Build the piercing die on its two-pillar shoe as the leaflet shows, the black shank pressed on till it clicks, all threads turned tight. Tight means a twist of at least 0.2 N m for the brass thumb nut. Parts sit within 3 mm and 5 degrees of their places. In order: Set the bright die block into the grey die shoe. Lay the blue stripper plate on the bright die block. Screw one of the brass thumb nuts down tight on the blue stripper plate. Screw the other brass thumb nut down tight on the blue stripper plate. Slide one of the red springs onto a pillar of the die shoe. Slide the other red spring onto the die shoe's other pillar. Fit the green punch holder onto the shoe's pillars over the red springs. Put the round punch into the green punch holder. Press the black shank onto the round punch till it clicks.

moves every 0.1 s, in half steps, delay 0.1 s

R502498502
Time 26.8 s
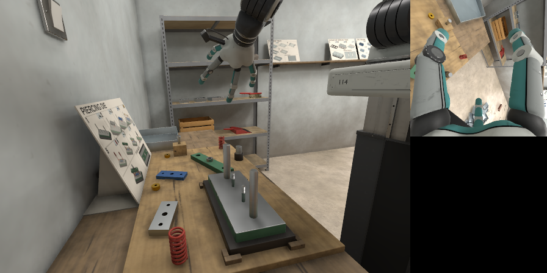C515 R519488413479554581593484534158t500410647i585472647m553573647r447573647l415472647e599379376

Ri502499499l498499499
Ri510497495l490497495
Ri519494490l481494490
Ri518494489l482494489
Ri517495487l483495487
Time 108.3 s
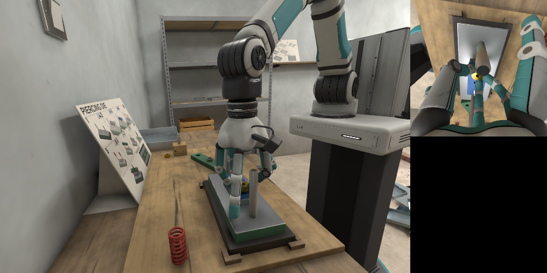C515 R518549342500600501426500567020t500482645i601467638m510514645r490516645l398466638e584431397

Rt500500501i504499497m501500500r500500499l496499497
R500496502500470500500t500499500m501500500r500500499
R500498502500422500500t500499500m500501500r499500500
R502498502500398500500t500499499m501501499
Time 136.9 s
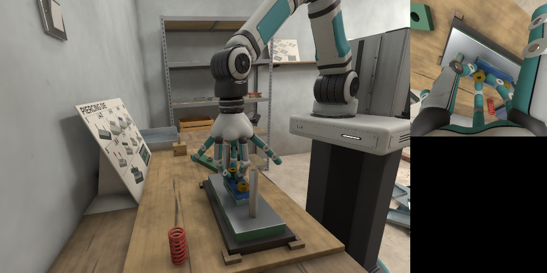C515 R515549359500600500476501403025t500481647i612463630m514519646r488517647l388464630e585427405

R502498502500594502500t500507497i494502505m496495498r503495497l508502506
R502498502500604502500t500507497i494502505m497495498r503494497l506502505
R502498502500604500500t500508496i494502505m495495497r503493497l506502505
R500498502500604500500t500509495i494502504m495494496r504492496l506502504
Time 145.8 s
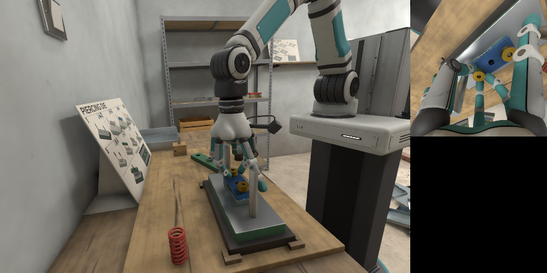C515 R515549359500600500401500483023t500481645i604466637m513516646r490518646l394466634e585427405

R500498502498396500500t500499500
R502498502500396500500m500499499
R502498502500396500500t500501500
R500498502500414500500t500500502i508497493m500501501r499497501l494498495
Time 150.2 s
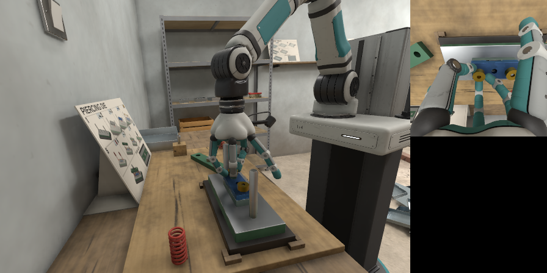C515 R516549359500600500437500422026t500480646i600467639m513516646r488518647l400468639e585427405

R500498502500448500500t500503501m498499501r501497500
R502498502m498498501r501497500
Rt500501499m499499499r501498499
R502498504500514500500t500506496i497501502m497496497r504495496l500501500
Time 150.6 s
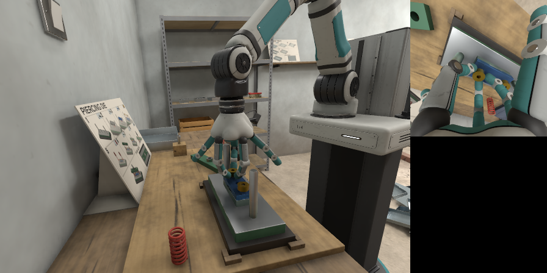C515 R515549359500600500476500403023t500481647i611464630m512516647r489516647l389464631e585427405

R500498504500552500500t500510494i494502505m495493495r506491494l504501503
R500498502500588500500t500510494i494502505m494492495r506491494l506502505
R502496502500604500500t500509495i494502505l506502504
R502496502500606500500i494502505r506491495l503501503
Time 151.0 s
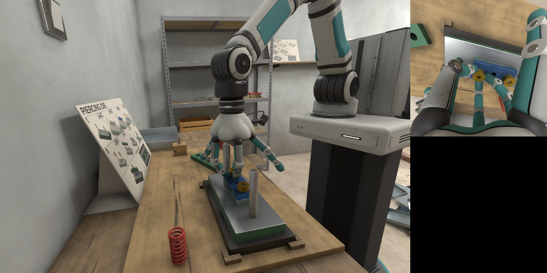C515 R515549359500600501443501418020t500483645i607465634m512515645r490515646l396466636e585427405

R500496504500604500500i494502504
R500496504500600500500t500507496m495495496r505493496l501500500
R502496502500566500500t500503499i501500499m498498499r501497499l499500500
R502496502500520500500t500500499i504499497m500501500r499500500l502501502
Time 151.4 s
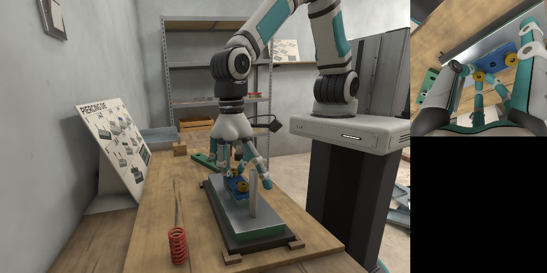C515 R515549359501600500402501482020t500483645i600467639m512515645r490515646l400467640e585427405

R502498504498464500500t500499500r499501500
R500498504498418500500m500501500l501500501
R500498502500398500500t500499500l499499499
R500498500500396500500m501500500r499501500
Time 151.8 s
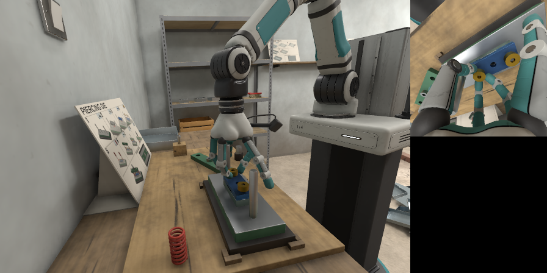C515 R515549359501600500407501463024t500481645i604467636m513517646r488516646l401468641e585427405

R502498502500396500500r500501499l499500499
R502498504498396500500t500497501i506498496m500501500r499500500l495499497
R502498502498422500500i509497493m498498501r501498501l485495487
R500498502500464500500t500501500m498499500r501499500l485495488
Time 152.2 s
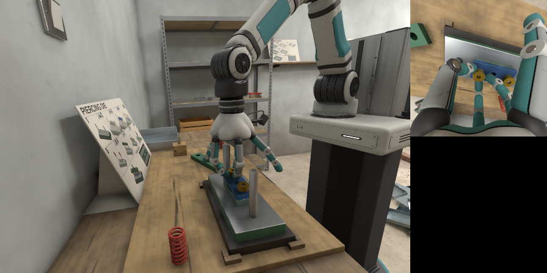C515 R516549359500600500461500408026t500480645i606466635m513517646r488517646l402468642e585427405

Rt500507497i499500501m496496497r504495497l491497492
Rt500512494i494502505m494493494r506492494l499500499
Rm495493495l505502504
Rt500507497i494502505m496494497r505494496l506502505
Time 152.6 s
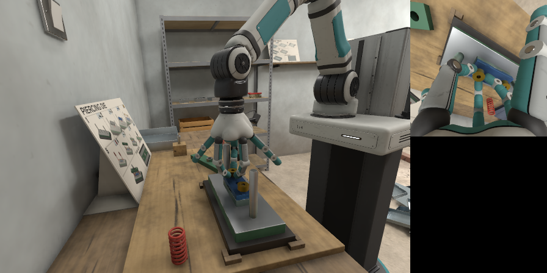C515 R515549359500600500476501403021t500482645i609465633m511515645r488515646l391465633e585427405

Ri494502505l506502505
Rt500507497i494502504r506493496l506502504
R502498502500510500500t500508496i495502504m495494496l506502504
R502498502500548500500i497501502l506502504
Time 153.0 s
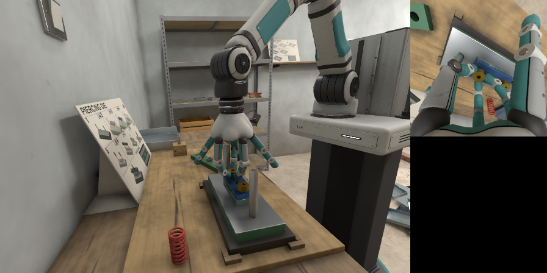C515 R515549359500600500476501403021t500482645i602467639m511515645r488516646l398467638e585427405

R502498502500586500500i496501502r506492495l506502504
R500498504500602502500t500509495i499500501
R500496504500606502500i498501501m494494496
R502496502500606500500i497501501l501500500
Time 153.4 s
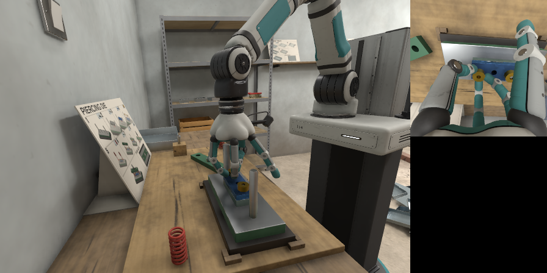C515 R515549359500600501430500429020t500483645i597468641m512514645r489516645l405469643e585427405

R500498502500602500500t500507496i499500501m494495496r504493496
R500496502500568500500t500503499i502499499m498498499r502497499
Rt500499500m500501500r500501500l499500500
R500498504498470500500
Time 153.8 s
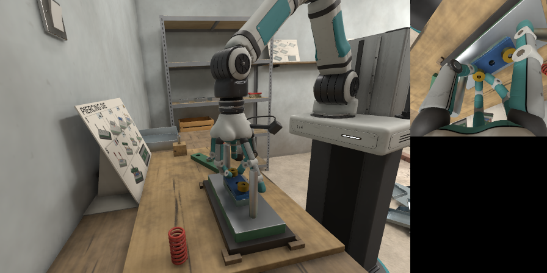C515 R515549359500600501401501490021t500482645i598468641m512515645r489516646l406469643e585427405

R502498504498424500500m500501500r499501500
R502498502500400500500t500500499m501500500
R502498502500394500500i502499498
R500498502500394500500m501499499
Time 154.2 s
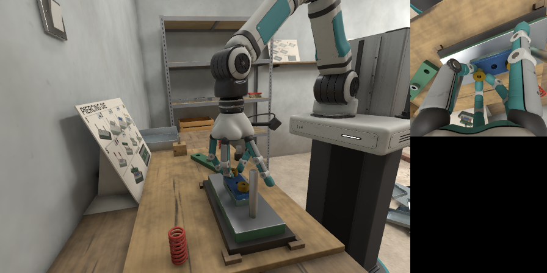C515 R515549359500600500415500447024t500481645i594469644m512517646r488517646l405469643e585427405

R500498502500396500500i502500499
R502498502500420500500t500499502i520494485m498499501r499500500l482494486
R502498502498462500500t500498501m499501500r500499499
R500498502498490500500t500504498i513496490m496497498r503495497l489496492
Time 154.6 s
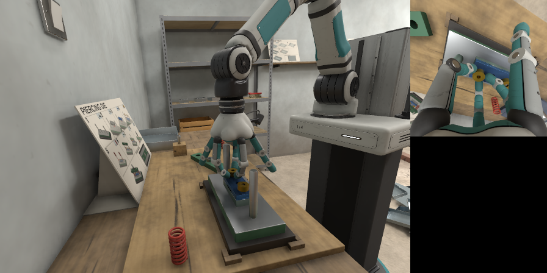C515 R516549359500600501471501404025t500480645i598468641m513516646r488518646l402468641e585427405

Rt500510495i500500499m494493495r506491495l503501502
R500498504500524500500t500510495i494502505m494492496r506491496
R500498504500566500500i494502505l506502505
R502498502500596500500i494502505m494493496l506502504
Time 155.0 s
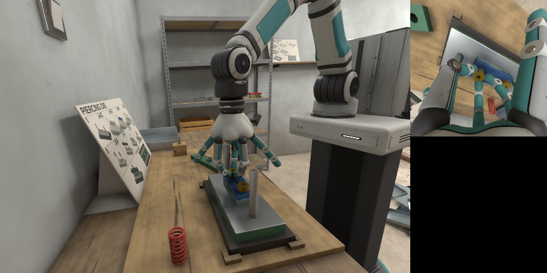C515 R515549359500600500469500405020t500482644i607465634m512515645r489515645l394466635e585427405

R502498502500604500500i494502505l506502504
R502498504500604500500i494502504l506502504
R500498504500604500500i497501502l507502504
R500498504500592500500t500505497i499500500m496496497r504495497l503501502
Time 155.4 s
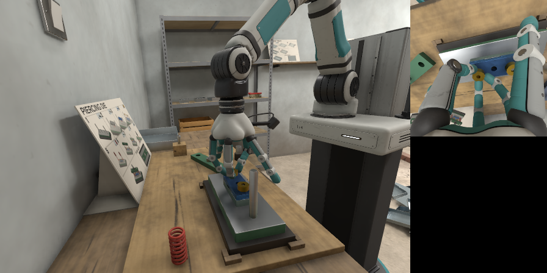C515 R515549359500600500413500451020t500482644i600468640m512515645r489515645l401468640e585427405

R502498504500554500500t500501499i502499498m499499499r501499499l498499499
R502498504500504500500t500499500i503499498m500501500r499500500l496499497
R502498502500448500500i501500500r499500500l497499498
R502498502500410500500r499500500
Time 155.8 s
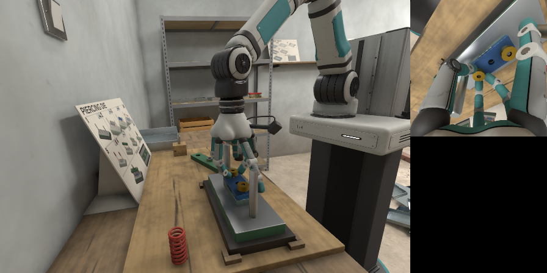C515 R515549359500600500401500489022t500481644i600467639m513515646r490516645l402468641e585427405

R500498502500398500500i500500501
R500498502500396500500
R502498502500394500500
R502498502500400500500t500496502i512496490m501501501r500501501l487496490
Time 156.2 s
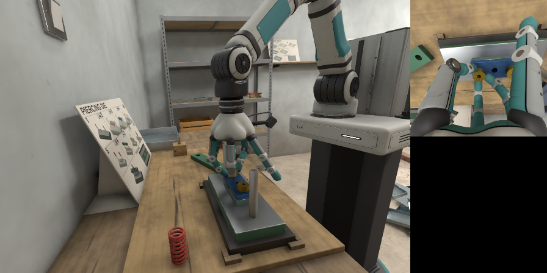C515 R515549359500600500433500426024t500481645i601467640m512517646r488516646l400468639e585427405

R500498502500436500500r499502501
R500498502500476500500t500501500i509497492m498498499r502498499l492497493
Rt500509496i501500499m495494496r505494496l501500500
R502498502500504500500t500512494i495502504m493491495r507491495l506502505
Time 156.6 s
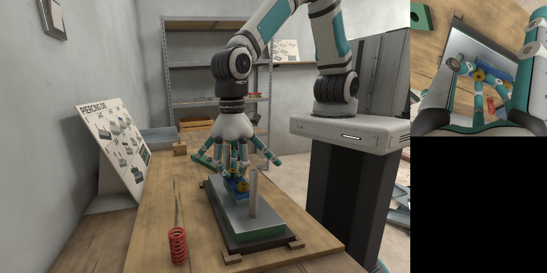C515 R515549359500600500476500403027t500478646i611464631m512517646r488517646l389464631e585427405

R502498504500540500500i494502505l506502505
R502498504500582500500t500504498i494502505m497496498r504495497l506502505
R502498504500600500500t500504498i494502505r504494497l506502505
R502498504500604500500t500506497i494502504m495495496r504492496l506502504
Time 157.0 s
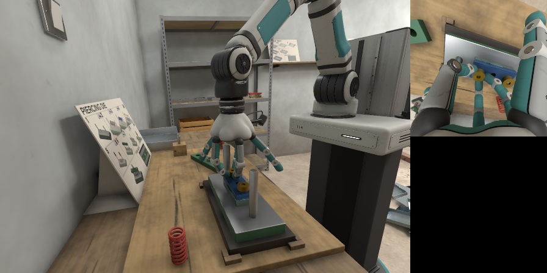C515 R515549359500600500448500415021t500482644i605466636m511514645r489516646l395466636e585427405

R502498504500606500500t500508496i494502504m494494496r505491495l506502504
R502498504500606500500i495501503
R502498504500578500500t500503498i500500501m497497498r502496498l499500500
R500498504500534500500t500499500i503499498m500501500r499500500l497499498
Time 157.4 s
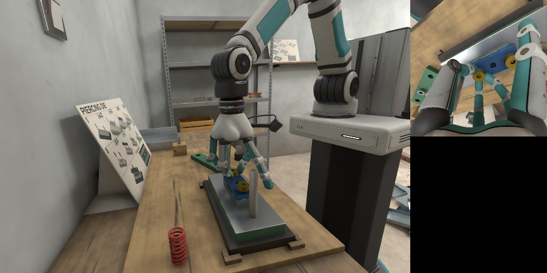C515 R515549359500600500403500477020t500483644i599468640m511514645r489516646l402468641e585427405

R500498502500480500500r499501500
R502498502498430500500t500499500m500501500l499500499
R502498502498404500500l496499497
R500498504500396500500l498499499
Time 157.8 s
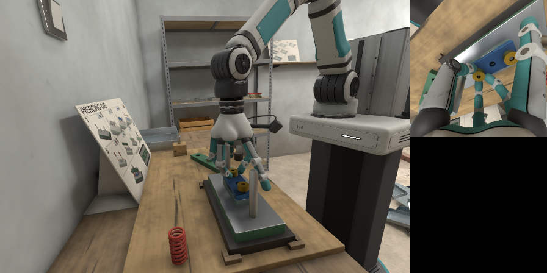C515 R516549359500600500405500468024t500481645i601467639m512516646r488517646l403468642e585427405

R500498502500394500500l497499498
R502498502500396500500t500501500m500498499l496499497
R502498502500412500500t500498502i511496490m499499501r499501501l486496489
R500498502500452500500t500501502m501502501
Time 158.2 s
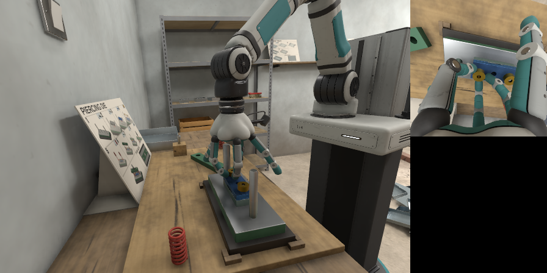C515 R515549359500600500455500410024t500481644i601467639m513516646r488517646l400467640e585427405

R500498502500486500500t500501500i508497493m498499499r501498499l492497493
R500498502500498500500t500507496i499501502m495494496r505493496l500500499
Rt500511493m492490494r507489494l504501504
Rt500508496i494502505m494492496r505493497l506502505
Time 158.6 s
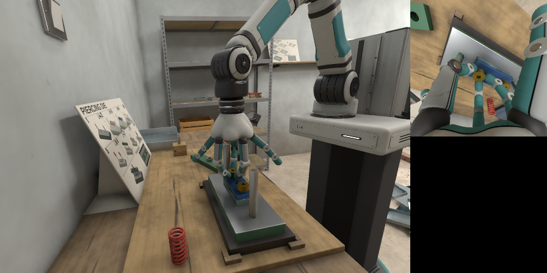C515 R515549359500600500476500403022t500481645i611464630m512516646r489516645l390464632e585427405

Ri494502505l506502505
R502496504500518500500t500508496i494502505r505494497l506502505
R502498504500558500500i494502505r505493496l506502504
R502498504500590500500i494502504l506502504
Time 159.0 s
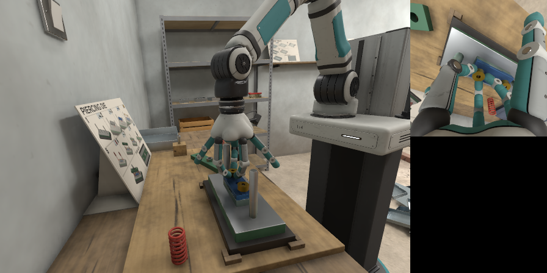C515 R515549359500600500471500404020t500482645i605466637m511515646r489515646l396466637e585427405

R502498504500602500500t500509495i497501502m493492495r505492495
R500498504500606500500l505501503
R500498504500606500500i497501502
R502498504500598500500t500507497i498501501m495494497r504494497l502501501
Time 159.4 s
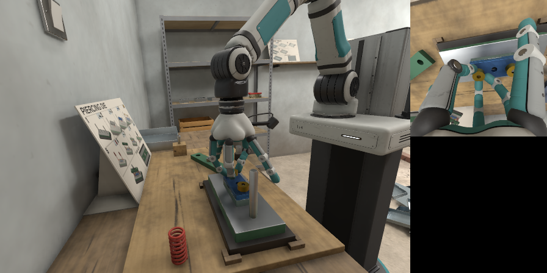C515 R515549359500600500415500448020t500482645i599468640m511515646r490515645l403468641e585427405

R502498504500560500500t500502499i499500500m498498499r501498499l499500499
R502498502500514500500t500499500i502499499m500501500r499500500l497499498
R502498502500460500500r499500500
R502498504500416500500m500501500r499501500
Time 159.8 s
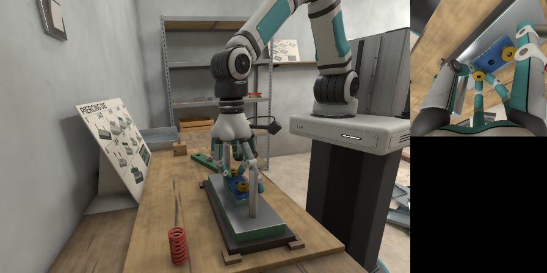C515 R515549359500600500400500490022t500481645i598468641m512516646r489515646l404469642e585427405

R500498502500398500500t500499500
R500498502500394500500t500499500
R502498502500394500500m501500499
R502498502498398500500t500498501i507498494m500501500r500501500l491497494
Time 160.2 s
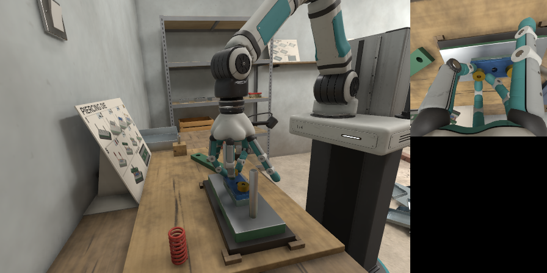C515 R515549359500600501430500428025t500480645i600468640m512517646r488517646l402468641e585427405

R500498502500428500500t500501502i513496489r501498501l485495488
R500498502500470500500t500501499m498498499r501498499l488496490
Rt500506496i507498494m496494497r504495497l496499497
Rt500509495i499500500m494492496r506493495l502501501
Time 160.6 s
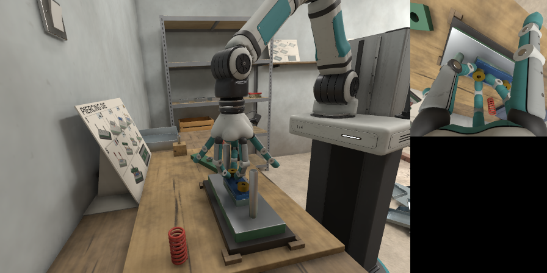C515 R515549359500600500475500403025t500480646i607465635m512517646r488516647l392465633e585427405

R502498504500530500500t500505498i496501503m497496498r504495497l505502504
R502498504500574500500t500505498i496501503m497496498l506502505
R502498504500598500500i498501502r504494497l506502505
R500498504500604500500t500506497m495495497r504493496l506502504
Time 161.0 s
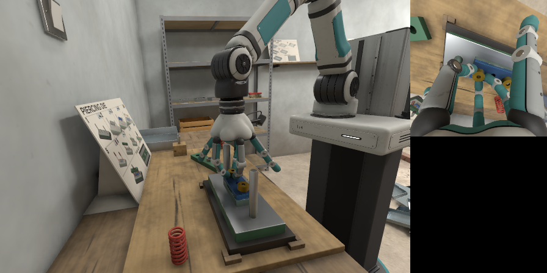C515 R515549359500600500451500413021t500482645i601467639m511514645r489516646l395466636e585427405

R500498504500606500500t500508496i500500499m494494496r505491495l503501502
R502498502500606500500i499500500m493494495l502501501
R502496502500584500500t500504498m496497498r502495498
R500496502500544500500t500500499i499501501m499500500r500499500l499500500
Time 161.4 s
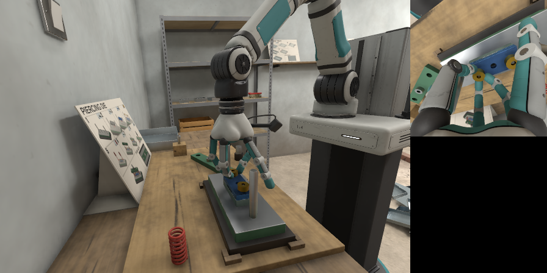C515 R515549359500600500404500473020t500483644i599468640m511514645r489515645l401468640e585427405

R500498504500492500500t500499500i498501502m500501500r500501500
R502498504500440500500t500499500i499501501m501501500r500501500
R502498502498406500500i501500500r499501500
R500498502498396500500i502499499
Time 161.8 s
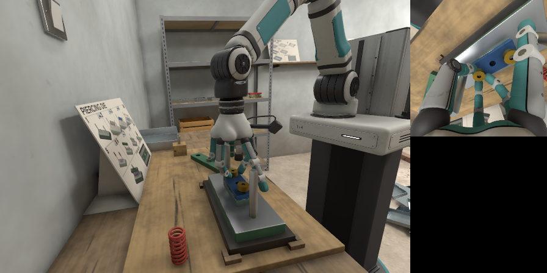C515 R515549359500600501404500472024t500481645i598468641m512516646r488516646l399468640e585427405

R500498502500396500500
R502498502500396500500
R502498502500406500500t500499502i512496489m499500501r500499501l488496489
R500498502500442500500t500500502r500501501
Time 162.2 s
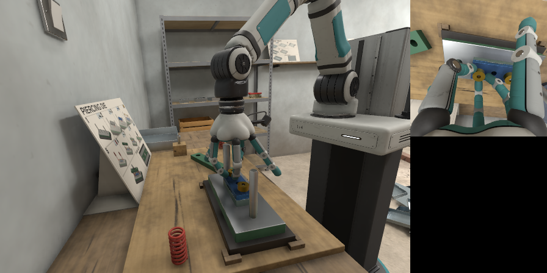C515 R516549359500600500452500412025t500481645i600468640m513516646r488517646l400468640e585427405

R500498502t500502499i510497491m498498499r502497498l491497493
Rt500509495i503499497m494492495r506492495l502500502
R502498504500510500500i498500502m494493496r506492496l506502505
R502498504500548500500t500506498i496501503m496495498r504495498
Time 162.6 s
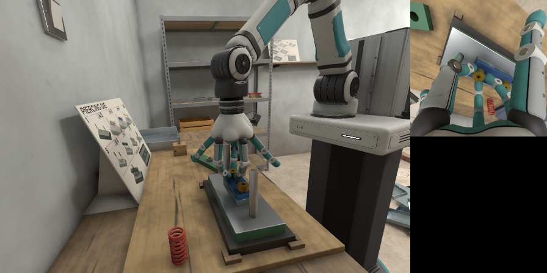C515 R515549359500600500476500403022t500482645i607466635m512516646r489515645l389464631e585427405

R500496504500586500500t500507497i496501503m495494497r504494497l506502505
R500498502500602500500i496501503m495493496r505493496l506502504
R502498502500606500500t500509495i496502503m493491494r505491495l506502504
R502498502500606500500t500510494i497501502r506491495l507502504
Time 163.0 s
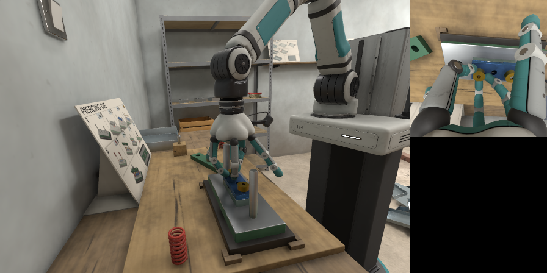C515 R515549359500600500430501429021t500482646i602467638m512515646r490515646l397467638e585427405

R502498504500602500500t500509496i499500501m494493496r505492496l505501503
R500498504500570500500t500503498i501499499m497497498r502497498l501500500
R502498504500526500500t500499500i502499499m501500500r500501500l497499498
R502498502500470500500m500501500r499501500
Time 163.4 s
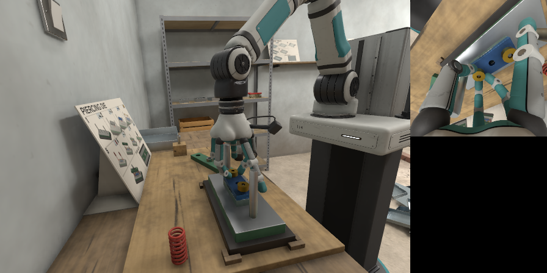C515 R515549359501600500400501490021t500482646i600467640m512515646r490515646l404469641e585427405

R502498502500422500500t500499500m500501500
R500498502500398500500t500499500r499501500
R500498502498394500500t500498500m501501500r499502500
R500498502498396500500l499500500
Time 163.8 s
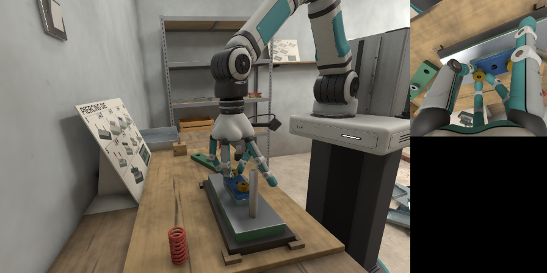C515 R515549359500600501415501447024t500480646i600467640m513517646r488516646l401468639e585427405

R502498502500396500500
R502498502500420500500t500502501i513496489m497497500r502497500l487496490
R500498502500460500500t500501500m498498499r501498499l488496491
Rt500506497i508498493m495494497r504494497l495498496
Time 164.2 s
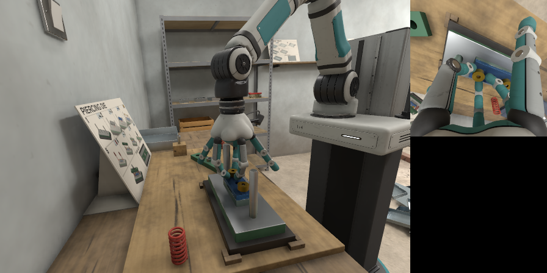C515 R516549359500600500471500404026t500479646i602467639m513517647r488518646l396467637e585427405

Rt500509495i500501500m494493495r505492495l503501503
Rt500506497i496502504m496495497r504494497l506502505
Rt500506497i496501503m496495497l507502506
Ri497501502l505502504
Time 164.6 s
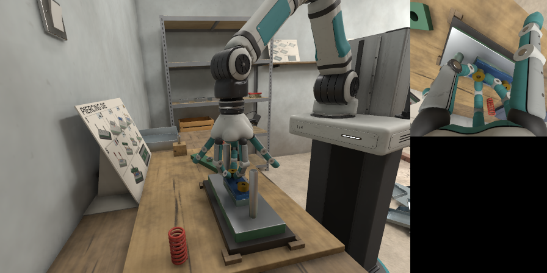C515 R515549359500600501476501403021t500482645i605466637m511515646r489515645l393465635e585427405

R502496504500524500500i497501502r505494497l503501502
R502498504500566500500t500507497i495501503m496494497
R500498504500594500500i495501503m495494496r505493496l502500501
R500498502500604500500t500508496i495501503m493493495r505491495l503501502
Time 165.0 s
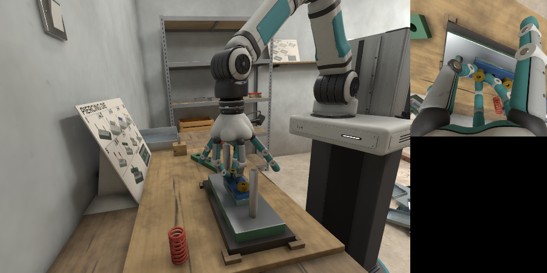C515 R515549359500600500454501411021t500483645i600468639m512514646r489516646l399467639e585427405

R502498502500606500500i496502503m492493495l504501502
R502496502500604500500i496501502l504501502
R502496504500592500500t500505497i498501501m495496497r503494497l501500501
R502498504500552502500t500501499i501499499m499499499r501499499l498499499
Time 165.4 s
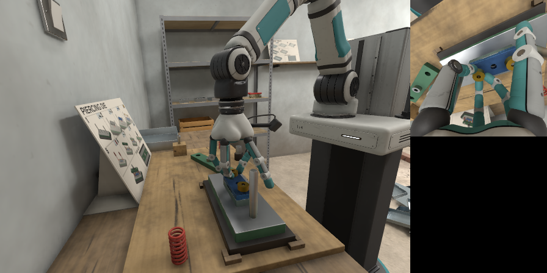C515 R515549359501600500405501469020t500483645i595469643m512514646r490516646l404468642e585427405

R502498504500504502500t500499500i503499498m501500500r500501500l498499499
R500496502500450500500m500501500
R500498502500410498500t500499500r499500500l499500499
R500498502500396500500t500499500m500500499r499501500
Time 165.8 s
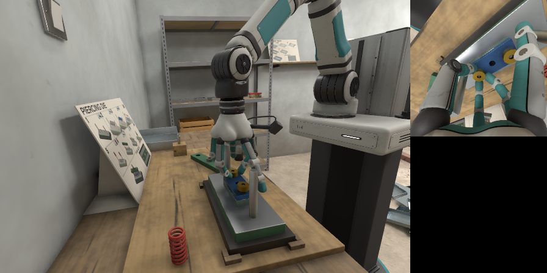C515 R515549359500600500403500476023t500481645i596469642m513515646r489517646l401467641e585427405

R502498502498396500500m501500499
R502498502498396500500t500499500
R500498504500400500500t500498501i516495487m499501501r499499500l486496489
R500498502500434500500t500502501m498499501r501496500
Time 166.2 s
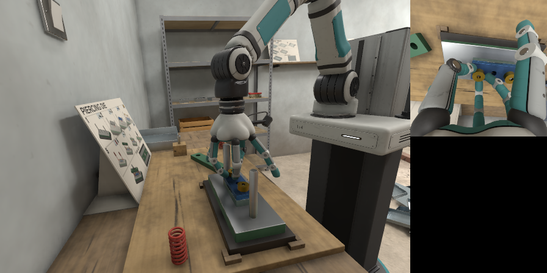C515 R516549359500600500449500414025t500480645i596468642m513516645r488518646l401468640e585427405

R500498502500476500500t500499501i513496490m500502501r499500500
R502498502500496500500t500503499i504499497m498498499r502497499l497499497
R502498502500504500500t500506497i497501503m496495497r504495497l504501504
R500498502500540500500t500509496i494502505m495493496r506493496l506502505
